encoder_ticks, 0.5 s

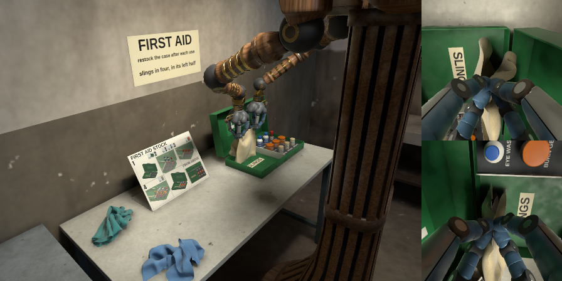R joints 67 81 -127 98 70 -48 -88, 602 -436 1003, 12 6 -99, -63 77 -3, 1, tips 0 -9 179, 13 3 179, 2 11 178, -11 -2 177. L joints -10 67 -103 64 68 -63 -60, 620 -264 1002, 10 -8 -99, 78 63 3, 0, tips 0 6 179, 10 -2 180, 2 -12 177, -12 0 178. Torso joints 649. Base. Camera -231 1122 1678, 56 -73 -40, -81 -59 -5
2812,2967,602,3167,2844,1499,1046,1,0,-9,179,13,3,179,2,11,178,-11,-2,177,1934,2811,878,2771,2826,1327,1367,0,0,6,179,10,-2,180,2,-12,177,-12,0,178,649,0,0,2048

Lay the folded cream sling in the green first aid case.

2841,2939,567,3191,2768,1520,1086,0,0,15,163,-20,0,155,0,-21,154,17,0,155,1939,2793,839,2811,2787,1351,1432,0,0,-18,162,-27,0,153,0,17,156,20,0,155,649,0,0,2048
